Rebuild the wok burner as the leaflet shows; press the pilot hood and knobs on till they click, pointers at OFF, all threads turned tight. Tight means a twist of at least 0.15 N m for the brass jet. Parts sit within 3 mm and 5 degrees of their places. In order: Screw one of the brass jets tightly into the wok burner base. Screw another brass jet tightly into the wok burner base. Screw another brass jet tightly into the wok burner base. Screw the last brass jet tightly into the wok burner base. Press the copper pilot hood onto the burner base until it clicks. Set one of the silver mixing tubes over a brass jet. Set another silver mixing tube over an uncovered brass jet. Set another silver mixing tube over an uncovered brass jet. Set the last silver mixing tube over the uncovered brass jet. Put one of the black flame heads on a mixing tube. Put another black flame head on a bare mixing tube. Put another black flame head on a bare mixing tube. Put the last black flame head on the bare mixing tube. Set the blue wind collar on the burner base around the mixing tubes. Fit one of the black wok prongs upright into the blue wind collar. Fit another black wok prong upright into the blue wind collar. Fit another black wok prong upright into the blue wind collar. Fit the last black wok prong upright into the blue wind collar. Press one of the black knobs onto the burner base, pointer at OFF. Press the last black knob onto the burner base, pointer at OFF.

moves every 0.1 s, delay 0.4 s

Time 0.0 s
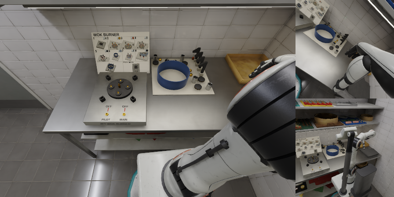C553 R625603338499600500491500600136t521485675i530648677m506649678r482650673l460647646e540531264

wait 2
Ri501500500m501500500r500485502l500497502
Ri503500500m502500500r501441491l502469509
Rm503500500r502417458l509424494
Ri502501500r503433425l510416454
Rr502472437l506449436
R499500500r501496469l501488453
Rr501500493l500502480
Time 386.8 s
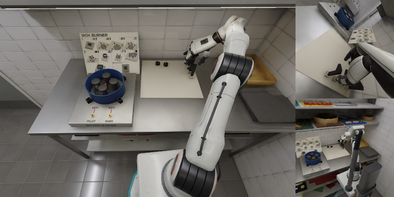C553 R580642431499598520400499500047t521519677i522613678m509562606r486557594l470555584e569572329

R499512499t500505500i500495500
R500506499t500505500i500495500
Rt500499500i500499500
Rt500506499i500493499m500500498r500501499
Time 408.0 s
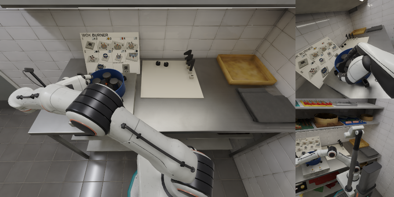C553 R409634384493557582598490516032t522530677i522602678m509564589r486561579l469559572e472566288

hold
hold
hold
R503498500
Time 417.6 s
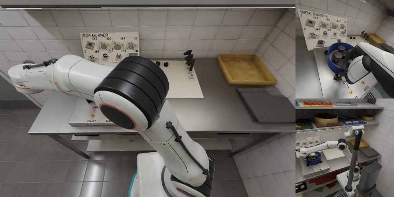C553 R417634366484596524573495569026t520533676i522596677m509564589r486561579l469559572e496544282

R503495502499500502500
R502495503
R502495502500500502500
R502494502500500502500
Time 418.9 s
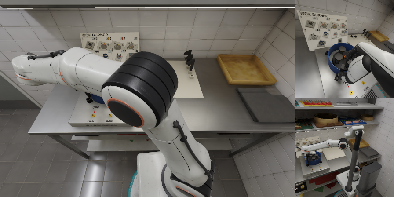C553 R417630368478595521573502569026t521533676i522597677m509564589r486561579l469559572e499542282

R508499494507495506500
R509499494508494507500
R510500493508494507500
R510500494508494507500
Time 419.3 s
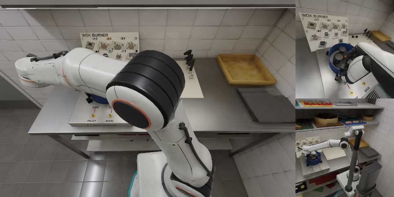C553 R418630367474594523571503571026t521533676i522597677m509564589r486561579l469559572e503540281

R509500495507495506500
R507500495505496505500
R506500496504497503500
R505500497503498502500
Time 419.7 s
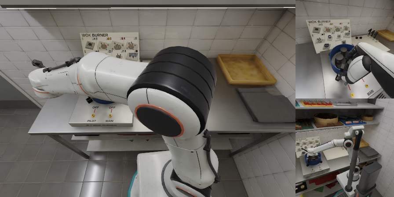C553 R420630365463588529564502577026t521533676i522597677m509564589r486561579l469559572e512536275

R503500498502499501500
hold
hold
hold
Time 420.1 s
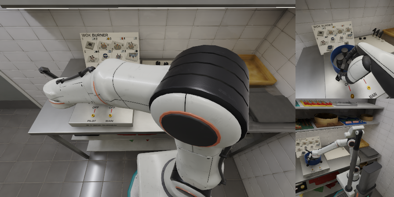C553 R422631363454582533559501581025t521534676i522597677m509564589r486561579l469559572e518534272

R502499501
R502500501
R501502501
R501503501
R501502501
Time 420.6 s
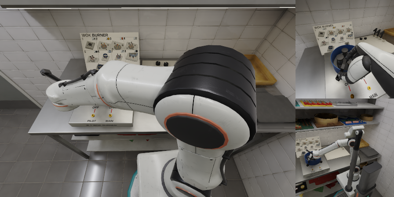C553 R422631363452581534558500581025t521534676i522596677m509564589r486561579l469559572e519533272

R501502501
R501502501
R502502501
hold
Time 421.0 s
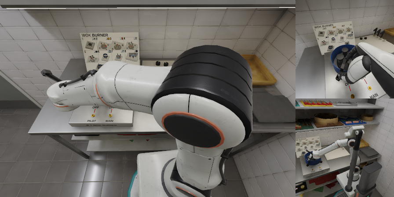C553 R422632363452581534558500581025t521534676i522596677m509564589r486561579l469559572e518534272

R502500500
hold
hold
R502499500500500499500
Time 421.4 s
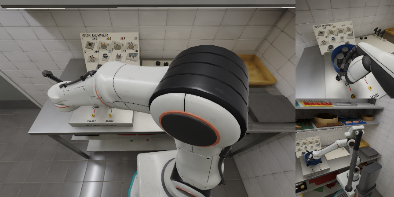C553 R422633363452581534558500581025t521534676i522596677m509564589r486561579l469559572e518534272

R502499500499501498500
R501498501499501497500t502516497
R501498501498501497500
R501498500498501497500
R501498500498501496500
R501498500498501496500
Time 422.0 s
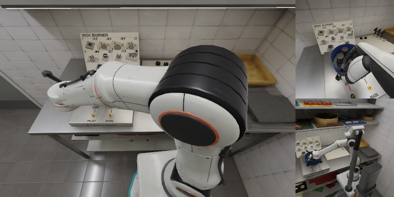C553 R422633363453582533558501581025t521534676i522596677m509564589r486561579l469559572e517534273

hold
R502499501500501499500
hold
hold
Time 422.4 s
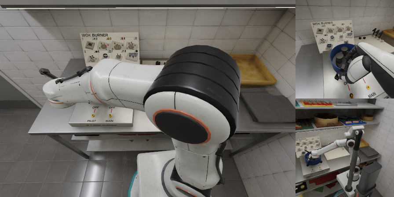C553 R422633363458585531559501581025t522534676i522596677m509564589r486561579l469559572e516534273

hold
R502499500500500498500
R502498500499501497500
R501498501498502497500
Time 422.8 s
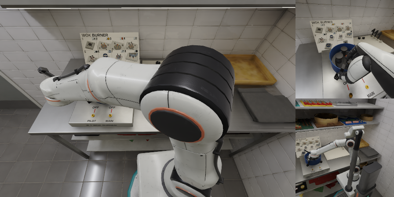C553 R422633363459586530560501580025t522534676i522596677m509564589r486561579l469559572e515535274

R501498501497502496500
R501498501497501495500
R501498501497501495500
R502498501497502496500
R501498501497502496500
